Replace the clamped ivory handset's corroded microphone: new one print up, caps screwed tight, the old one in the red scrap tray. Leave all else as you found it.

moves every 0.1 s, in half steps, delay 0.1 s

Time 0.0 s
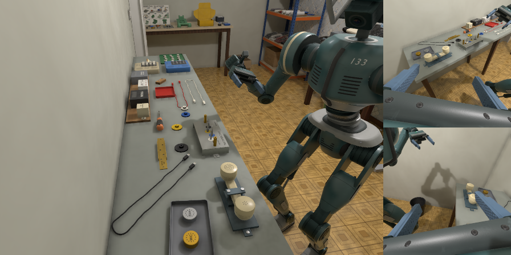C532 R561601483523521405412463470110e600640554 L630588372415541532546529584110e713626378

hold
B504500499
B514500497
B529499495
B543498492
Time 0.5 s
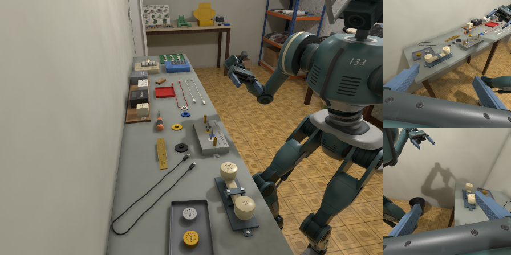C532 R558601482522521405412463471110e599640553 L627588371415541533546529584110e711626376

B554498490
B561498488
B564498488
B562498488
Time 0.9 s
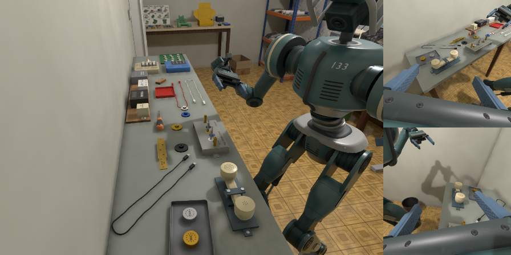C532 R538601473520521404411463474110e582640545 L604588360416541535549529583110e690626365

B556498489
B547498491
B536498493
B522499496
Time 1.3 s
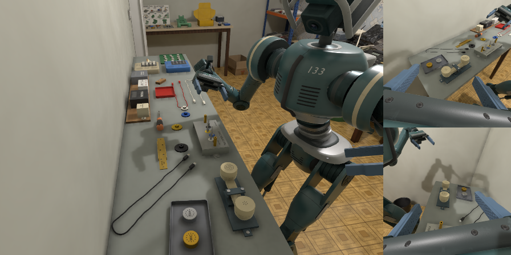C532 R518601466517521404410464476110e564640536 L580588351417542538551528581110e665626352

hold
hold
hold
hold
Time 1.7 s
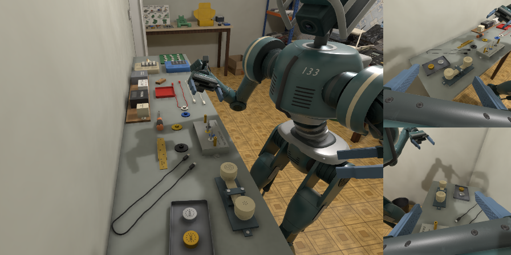C532 R515601465517521404410463476110e559640534 L577588350417541538551529581110e659626350

hold
hold
R489502495502504497500 L497502498492504502500
R474506488506512494500 L492504495483508504500
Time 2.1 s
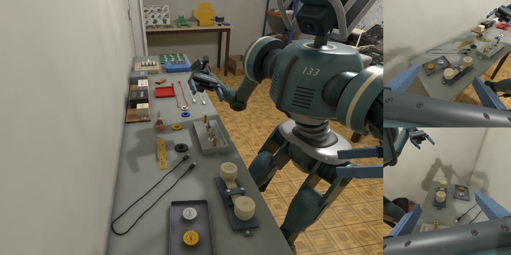C532 R515601465516521404410464477110e559640534 L577588350417541538552529581110e660626350

R453510477512522489500 L483508489470514507500
R432514468518532483460 L477512488456520510500
R415520462522542476460 L469514485444526514500
R406524461526548474460 L463516483435530516500
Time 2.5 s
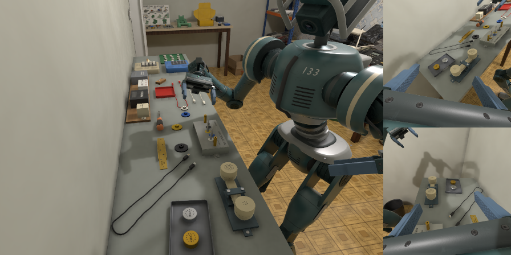C532 R504603460502530405404475490103e555638535 L573590348419546537558551564110e658625347

R411526464527550472461 L461516482434532515500
R417526470527552472500e430464505 L458516485432536513500
R427526477527554472500e430466498 L455516488434538515500
R439526484527554472500e428464490 L454518490435538513500
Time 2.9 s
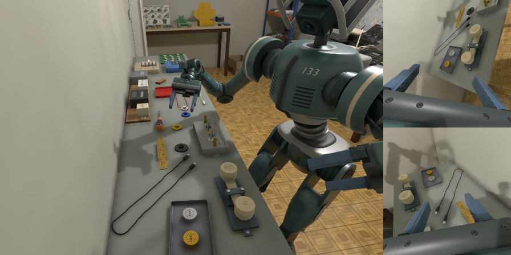C532 R486609453478550416403493522067e541631538 L565593345423555532561577517110e654621340

R453526491528552471500e430464484 L454518494436540511500
R463524498528552471500e432466473 L452516498437542509500
R476522504529552473500e436470463 L450514501437544509500
R490518508529552473500e439472458 L449516505437546509500
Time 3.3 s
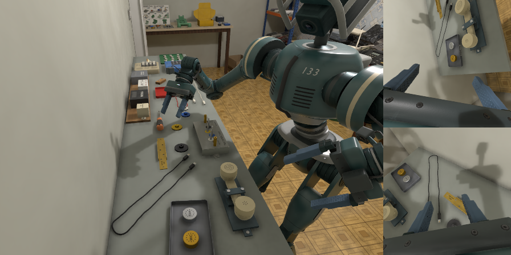C532 R477614451463572440417504556060e527624535 L555597344427562528552577464110e650614333

R506514513528552471500e438456470 L449516510440548509500
R516512515526550471500e440440486 L448514514441548507466e473436461
R523510520523546475500e449440491 L450514518444550507500e462444464
R526508519521540478500e458450487 L453516522445552505500e443472473
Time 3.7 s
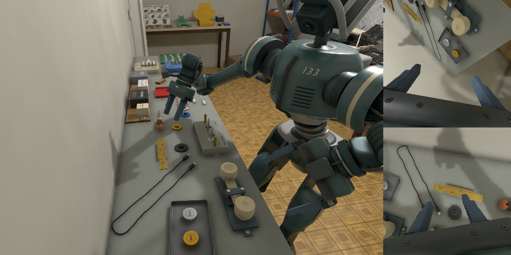C532 R478617454463588470443504582060e514615529 L544600346432570523527553420101e646601324

R522504514516528482500e473464487 L452518526445552505500e425502483
R513502509509518489500e483478489 L453516532446554503500e413520492
R507502504504508493500e493492493 L456518536448556503500
R502500501501502498500e497498498 L459518538450558501500
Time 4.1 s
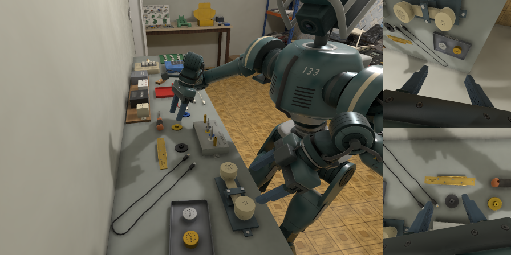C532 R482618457468594486460500592060e508607526 L534603352439576519491517402076e632599320

R501500498 L462518540450560501500
L466516542452560500500
L472518544453562499500
R500500500 L475518543456562498500
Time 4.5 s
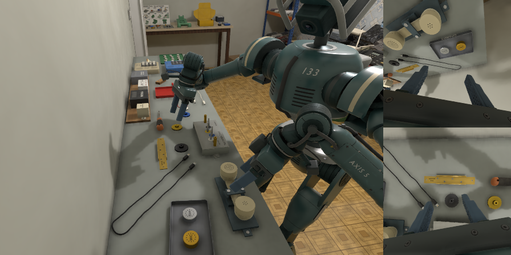C532 R482618456468594486460500592060e507607526 L527607360445582516455487412076e614602321

L478518545458564499500
L481516545459564497500
L485516545459566497500
L488516545462566497500
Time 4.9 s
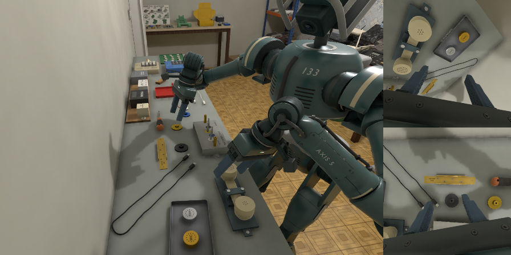C532 R482617456468594486460500592060e507607526 L523610369453587513422465449076e601601323

L491516544463568495500
L495516542466568495500
L497514541468568494500
L500514540468570494500
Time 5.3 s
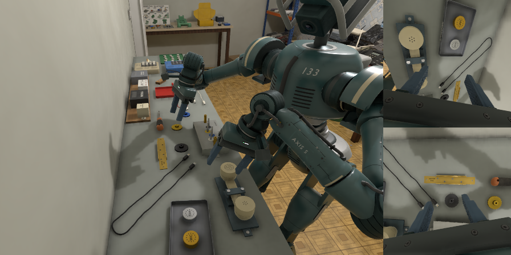C532 R482618456468594486460500592060e507607526 L521614378461591510408460502076e590599326

L503514540471572493500
L504514538472572492500
L507512538475572491500e470464507
L507510538477572492500e469456508
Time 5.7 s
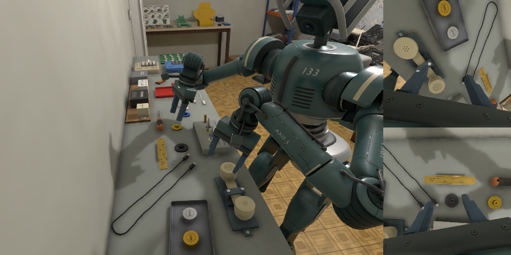C532 R482618456468594486460500592060e507607526 L521617387471595507425473560076e582596330

L509508534479574491500
L510510533480574490500
L512508534482574491500e471474515
L513508532485574490500e475466513
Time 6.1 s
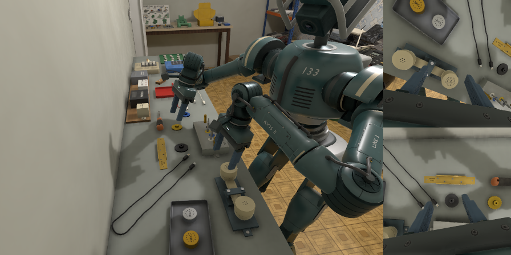C532 R482618456468594486460500592060e508607526 L523619394480598504465489593076e576589332

L514506530486574489500e477474514
L515506529489576488500e475486520
L515508529490576489500e476486518
L514506526492576490500e478468516
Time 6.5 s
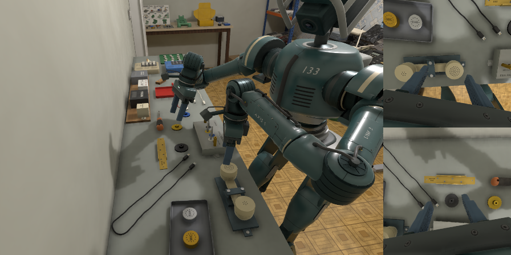C532 R482618456468594486460500592060e508607527 L526620400489599503511499599076e571584335

L514508526495570490500e481474514
L512514522495562490500e483490515
L511524516497546491500
L506528509499530494500
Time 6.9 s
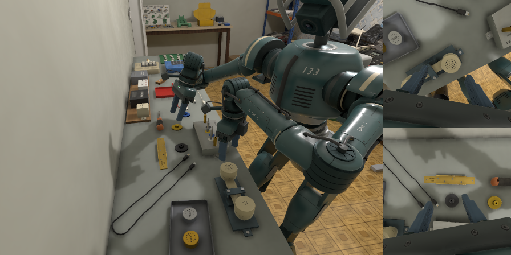C532 R482617456468594486460500592060e508607526 L529623405498600500561501579076e566580339

L504524505499516497500
L502520501
hold
hold
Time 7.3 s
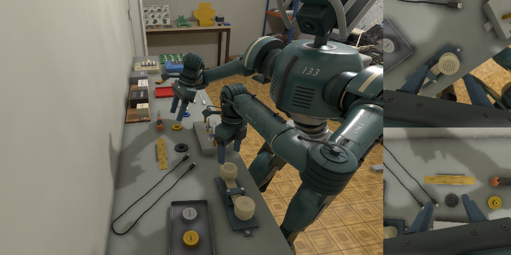C532 R482618456468594486460500592060e508607526 L530628406500600500569500572076e565582340

hold
L500506500500500500497
L502516501500500500497
L503530502
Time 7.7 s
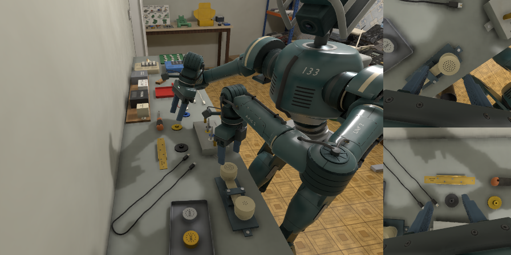C532 R482618456468594486460500592060e508607526 L530629406500600500569500572073e566582340

L505540503
L505548503
L503550502
L502544501
